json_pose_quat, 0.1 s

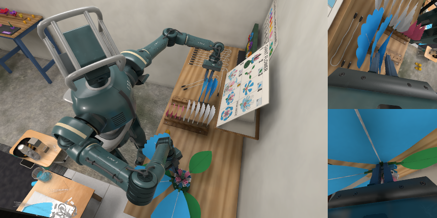R 396 -70 906, 33 -16 -93, 43 90 0, 9. L 382 522 1020, -4 -50 -86, -95 -26 20, 17. Base. Camera 492 -365 1877, -26 53 -81, 92 40 -3
{"right": {"position": [0.396, -0.070, 0.906], "rotation": [0.184, 0.217, 0.958, -0.042], "gripper": 0.009}, "left": {"position": [0.382, 0.522, 1.020], "rotation": [0.223, 0.782, -0.566, 0.133], "gripper": 0.017}, "base": [0.000, 0.000, 0.000]}

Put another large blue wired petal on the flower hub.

{"right": {"position": [0.400, -0.071, 0.905], "rotation": [0.185, 0.216, 0.958, -0.039], "gripper": 0.000}, "left": {"position": [0.382, 0.522, 1.019]}}
